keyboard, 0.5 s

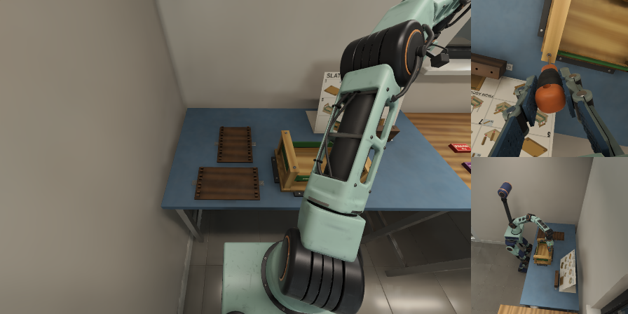R 496 375 545, 0 100 0, -88 0 -48, 31. Base. Head 0 53. Camera 688, 0 79 61, 100 0 0

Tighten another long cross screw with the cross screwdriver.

> r1 q1 x9
